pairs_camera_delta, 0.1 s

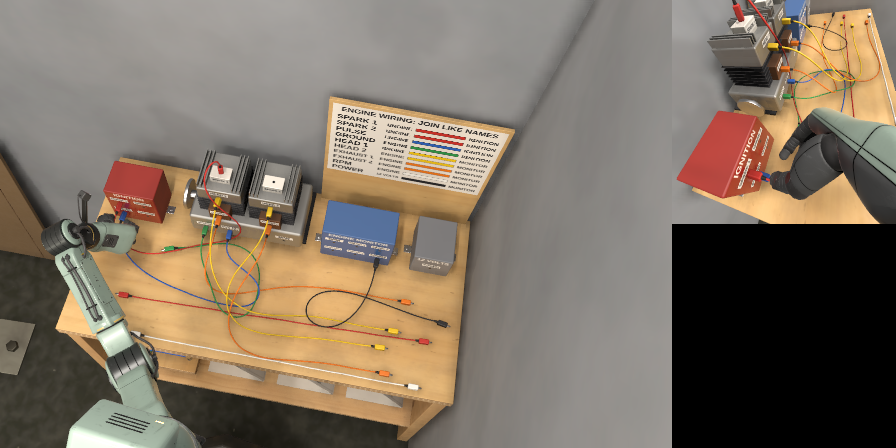R -580 -8 1760, -29 -28 91, 85 35 38, 11, tips 20 34 149, 21 77 150, 8 52 89, -14 49 80. Base. Camera 1746, 6 -44 -90

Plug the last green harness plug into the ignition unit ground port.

position x=+13 y=+6 z=+4 rotation rx=+2.6 ry=-2.4 rz=-14.3 thumb thumb_x=+0 thumb_y=+0 thumb_z=-1 index index_x=+0 index_y=+0 index_z=+0 middle middle_x=+0 middle_y=+0 middle_z=+0 ring ring_x=+0 ring_y=+0 ring_z=-1 | base forward=+0 left=+0 turn_left=+0.0
